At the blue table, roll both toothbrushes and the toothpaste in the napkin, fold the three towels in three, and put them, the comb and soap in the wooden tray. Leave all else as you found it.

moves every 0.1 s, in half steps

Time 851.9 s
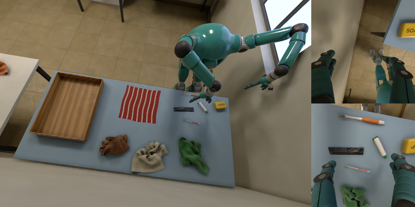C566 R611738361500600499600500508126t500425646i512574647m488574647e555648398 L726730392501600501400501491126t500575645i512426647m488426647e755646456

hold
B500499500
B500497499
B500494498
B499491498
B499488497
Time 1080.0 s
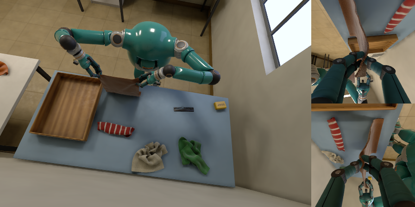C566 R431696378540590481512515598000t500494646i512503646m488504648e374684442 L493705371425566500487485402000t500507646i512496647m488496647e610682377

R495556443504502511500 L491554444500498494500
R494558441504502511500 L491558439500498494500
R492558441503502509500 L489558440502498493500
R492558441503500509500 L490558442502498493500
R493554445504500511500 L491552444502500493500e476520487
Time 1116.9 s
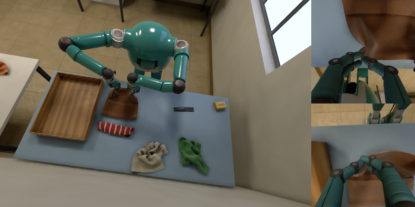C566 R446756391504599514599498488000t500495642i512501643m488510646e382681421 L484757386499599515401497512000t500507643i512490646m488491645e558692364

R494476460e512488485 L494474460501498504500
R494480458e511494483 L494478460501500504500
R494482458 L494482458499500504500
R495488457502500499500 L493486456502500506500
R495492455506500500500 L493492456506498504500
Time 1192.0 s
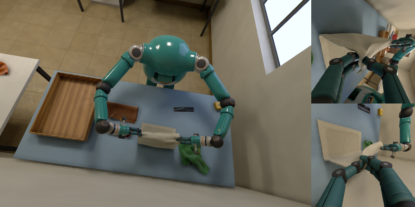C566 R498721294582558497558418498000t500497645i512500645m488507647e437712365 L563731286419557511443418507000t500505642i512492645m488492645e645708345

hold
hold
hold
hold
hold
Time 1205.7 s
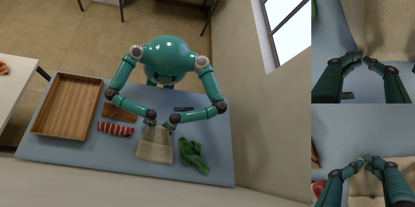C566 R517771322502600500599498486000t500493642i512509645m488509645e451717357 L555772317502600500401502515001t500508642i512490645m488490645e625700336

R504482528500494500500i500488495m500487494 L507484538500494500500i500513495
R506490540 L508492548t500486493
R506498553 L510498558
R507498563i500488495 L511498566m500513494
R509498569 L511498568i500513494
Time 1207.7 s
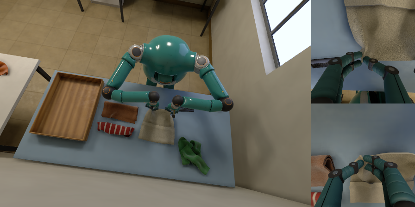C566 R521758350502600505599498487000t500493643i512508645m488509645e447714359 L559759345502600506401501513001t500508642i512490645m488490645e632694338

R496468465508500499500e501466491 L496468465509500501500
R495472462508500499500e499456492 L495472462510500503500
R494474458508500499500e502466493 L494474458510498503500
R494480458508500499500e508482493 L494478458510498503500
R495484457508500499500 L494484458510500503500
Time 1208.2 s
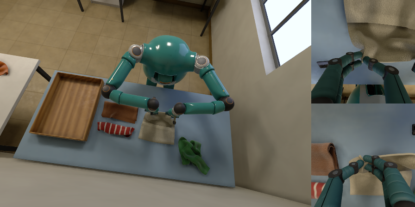C566 R519752339503599514599498487000t500493643i512508645m488509645e448706357 L558752334499599515401497512001t500508642i512490645m488490645e632692338

R495486455508500497500 L495486455508500504500
R493490456508500499500 L495490455508500504500
R495494455508500499500i500488495e518482490 L493492456510500503500
R495494455508500499500t500514493e518472490 L492494454510498503500
R494496453508500499500m500487494e521478488 L492496454508498504500
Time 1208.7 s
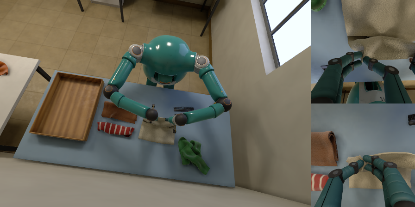C566 R518749327504597522599498487000t500494643i512508645m488509645e453702354 L556750322496597524401493510001t500508642i512490645m488490645e628693337

R494498453508500499500m500486494 L493498456508500504500
R495502455508500499500 L495500455509500501500
R493504456508500497500t500515492 L492504454509498501500
R494512458508500497500i500488494 L493512456509498501500
R495516457508500499500 L494516458507500502500
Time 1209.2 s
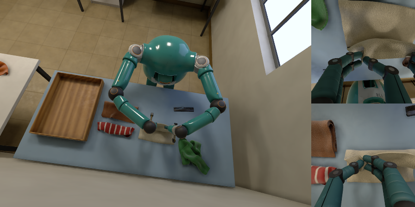C566 R516751315506595531599498487000t500494643i512507645m488508645e461701351 L555752310494594533401490509001t500508642i512490645m488490645e620695334

R496518459508500499500 L494518460507500502500
R496522459506500500500 L494522460509498501500
R495530462506500500500 L495530462509498501500
R495534468508500499500 L494534466506500500500
R497524480 L497524480
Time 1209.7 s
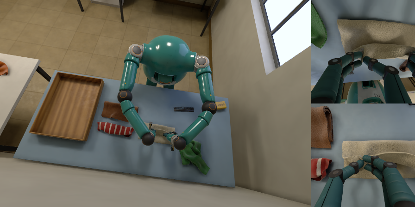C566 R515758305507592539599498487000t500494643i512506644m488508645e474704348 L554759300493591540401489508001t500508643i512490645m488490645e608700332

L498508494500500500500
Ri500490496
Rm500485494
hold
hold
R500510494502502499500t500514492 L500510494502500499500
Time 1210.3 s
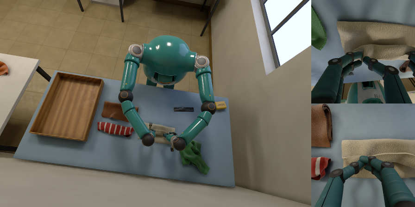C566 R515758304507592538599498487000t500495643i512500642m488508646e476704348 L554759300492591540401489508001t500508643i512490645m488490645e607701332

R498518488504500499500t500515492 L498518488504500499500
R500522487504500501500 L497522486506500498500
R498518488504500501500i500495498 L498518488
Rm500484493 L499510492502500499500
R499502498
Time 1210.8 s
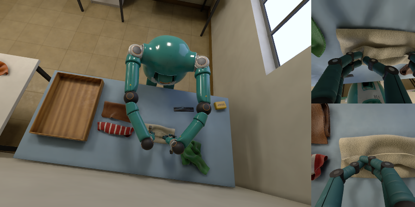C566 R515763302507590542599498487000t500495643i512500642m488508646e484706347 L553764297493590543401489507001t500508643i512490645m488490645e600703333

Ri500494497 L498500501
hold
hold
L502500499
R498500501t500509495i500499499m500489495 L504500499t500491495i500509496m500509496
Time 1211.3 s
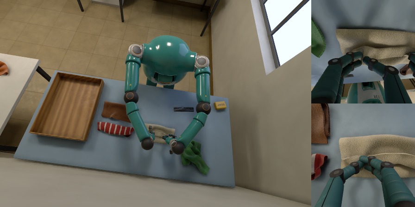C566 R515763302507591542599498487000t500495643i512499642m488508646e484706347 L553764297493590543401489507001t500508643i512490645m488490645e600703333

R496500501t500498500i500509503m500499499 L506500500t500501500i500500499m500501499
R494500500t500492502i500513504m500504500 Lt500509502i500494501m500494501
R494500500t500482503i500521504m500514501 L506500500t500519503i500483501m500484501
R492500501t500471502i500529503m500524500 L508500499t500529502i500474501m500474501
R492500501t500471500i500531500m500528499 L508500497t500520501i500481501m500480501
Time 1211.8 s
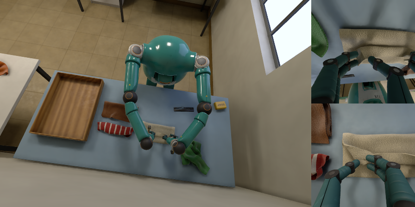C566 R513763302507591542599498487024t500479646i512519647m488520647e482706347 L555764297493590543401489507031t500525645i512476646m488477646e601703332

R492500501t500485500i500517500m500516500 L506500498t500510500m500489500
R492500503t500496500i500506500m500505500 L508500499i500497500
R492500503i500499500 L508500499
R494500500t500502500i500498500 L508500499
R494500500 L508500499
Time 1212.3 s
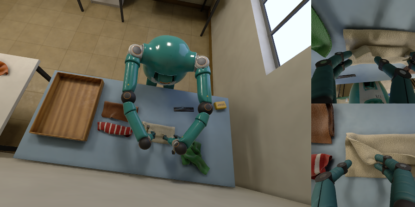C566 R511763302507591542599498487054t500464646i512535646m488535646e480706347 L557764297493590543401489507052t500535645i512466647m488466646e603703332

R492500501 L508500499
R492500501 L506500500
R492500501 L508500497
R494500502 L508500497
R496500501
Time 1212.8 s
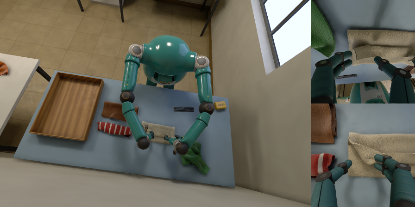C566 R509763303507591542599498487053t500465646i512534646m488535646e478706348 L559764296493590543401489507052t500535645i512466647m488466646e604703332

hold
hold
hold
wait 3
R492502494495500504500 L501500496496502499500
R483502489489498506500 L502498489491502499500
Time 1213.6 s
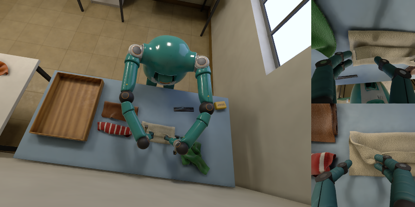C566 R507763302505592539599500487053t500465646i512534646m488535646e477706348 L559764295494591541401490508052t500535645i512466647m488466646e605703332

R478500485488496508500 L504498486489502498500
R476500485488498508500 L502500487487502498500
R473498484487500507500e474486505 L503498484487500498500
R470498487489498504500 L504494482487500500500
R471494489489498504500 L505490485485500501500
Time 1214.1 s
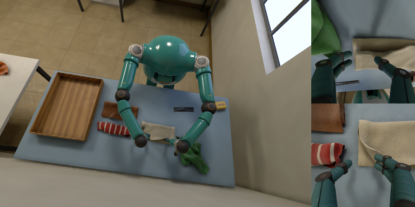C566 R500762297499596529599504489053t500465646i512534646m488535646e471703348 L560763291495595530401492510052t500535645i512466647m488466646e607701332

R475492494489500504500 L507488491485500499500
R483482500487500500500 L509480495487500498500
R489474504487500498500 L509474501487502498500
R492464507487502498500 L508466504486502496500
R494456508486502496500 L508462504485500495500e525464506
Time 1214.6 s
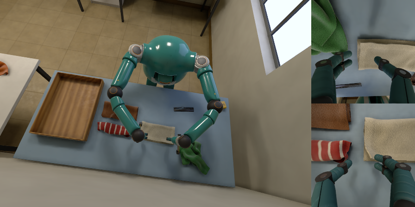C566 R496756297499599516599503488053t500465646i512534646m488535646e459700351 L563756290498599517401496512052t500535645i512466647m488466646e615696333

R494458508486500496500 L508464504486500496500
R496466508489500498500 L506470504488502496500
R499482504493500498500 L503486503
L502494499497500499500
hold
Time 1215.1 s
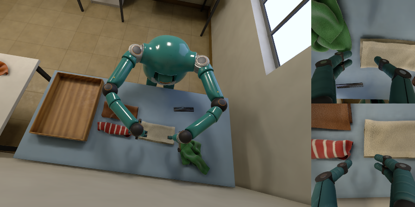C566 R496749298501600508599500488053t500465646i512534646m488535646e452697354 L564751290501600509401500513052t500535645i512466647m488466646e619690334

hold
R505498507494514496500t500504500i500496500m500496500 L503496503498500505500
R508498512489526493500t500511500i500489500m500488500 L506492506495502510500
R512498515487530492500t500506499i500496500m500496500 L507488508494502513500
R514496516486530490500t500502500i500498500m500498500 L510488509494500513500
